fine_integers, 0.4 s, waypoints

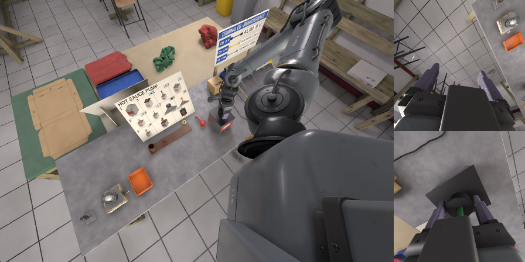R 103 -545 971, 0 0 -100, -41 91 0, 66. L 423 358 1284, 0 0 -100, 0 -100 0, 94. Base. Head -79 66. Camera 171 -59 1717, 8 -40 -91, -98 -19 0
10343,-54452,97058,-6585,30708,-2,6613,42349,35778,128367,-31415,-4,1,9400,0,0,0,-13813,11474

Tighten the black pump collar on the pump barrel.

10304,-54461,97061,-6621,30705,5,1819,42350,35780,128372,-31416,-6,-1,9400,3,7,0,-13810,11474
